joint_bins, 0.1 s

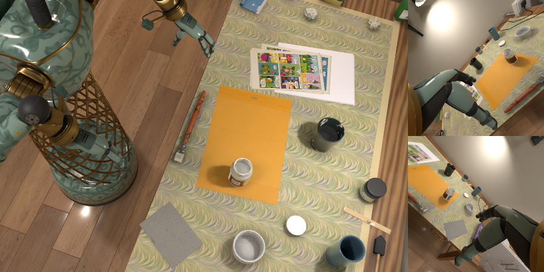R joints 155 70 76 101 -79 -100 31, 345 -297 1104, 0 0 -100, 100 0 0, 81, tips 13 -10 103, 18 89 104, 3 90 105. L joints 151 25 55 97 110 65 -120, 429 93 1056, 0 0 -100, -100 0 0, 81, tips 13 10 103, 18 -89 104, 3 -89 105. Torso joints 609. Camera 628 -582 1970, -8 43 -90, 95 31 6

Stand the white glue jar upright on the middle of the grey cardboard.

129 125 128 124 129 127 126 255 128 128 128 128 128 128 128 128 128 129 128 128 126 130 129 126 255 128 128 128 128 128 128 128 128 128 123
